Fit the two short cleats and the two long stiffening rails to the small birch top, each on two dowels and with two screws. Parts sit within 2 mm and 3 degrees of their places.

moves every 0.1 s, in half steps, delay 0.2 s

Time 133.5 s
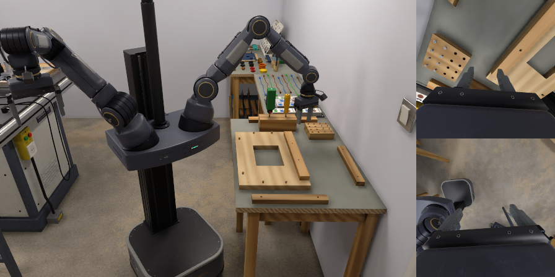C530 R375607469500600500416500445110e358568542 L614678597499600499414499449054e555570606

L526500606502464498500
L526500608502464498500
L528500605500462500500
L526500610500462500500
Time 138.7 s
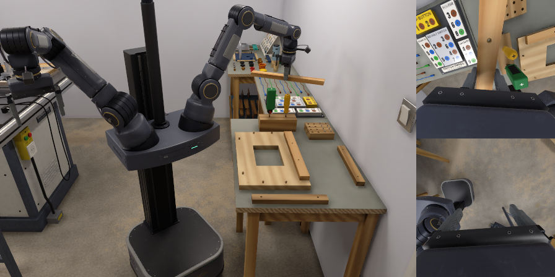C530 R375608469500600500416500445110e358568542 L602640651500600501456500410038e538559614

L438484411498528500500
L436500412498526500500
L438510413500526500500
L440524413500526500500
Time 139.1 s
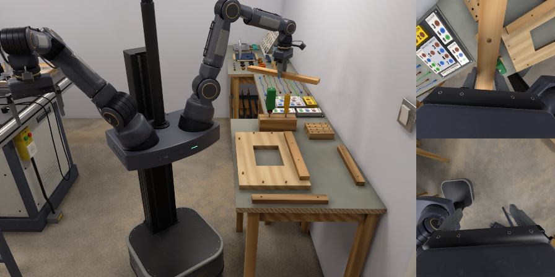C530 R375608469500600500416500445110e358568542 L590634634500600500438501422038e522552609

L443538417498528502500e452488488
L446550422498528502500
L446556424498528500500
L448560424498528500500
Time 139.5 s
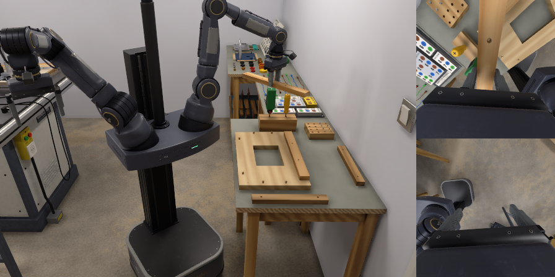C530 R375608469500600500417500445110e358568542 L579639617500600501425501434038e509548606

L448558428500526500500
L448558428500526500500
L448558428500528500500
L450560426498528500500
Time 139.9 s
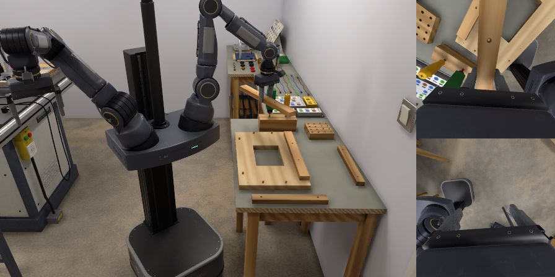C530 R375608469500600500417500445110e358568542 L566654599500600501412500453038e504548607

L450560426498528500500
L450558428500526500500
L448558426500526500500
L446560424498528502500
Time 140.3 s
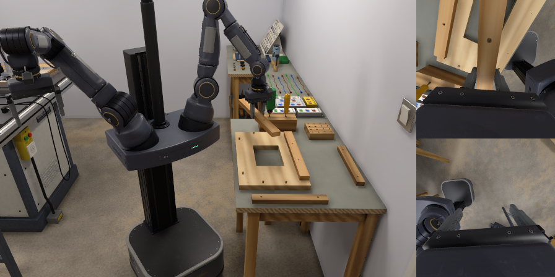C530 R375608469500600500417500445110e358568542 L555667583500600501404501473038e510549609

L448560428498528502500
L450560428498526500500
L453556432498522500500e617556451
L463548444500516500500e595552443
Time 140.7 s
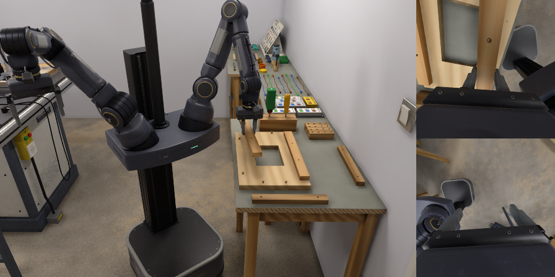C530 R375608469500600500417500445110e358568542 L545678569500600501400500491038e530554608

L473538463
L485522480
hold
hold
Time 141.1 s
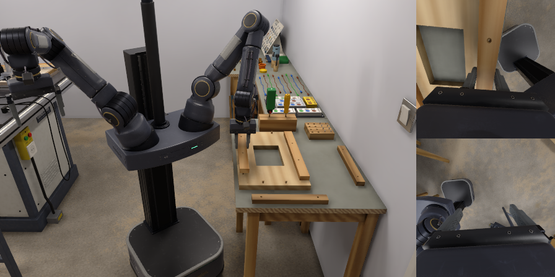C530 R375608468500600500417500445110e358568542 L536690556500600501400500503038e550565597

hold
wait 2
L502500504
hold
hold
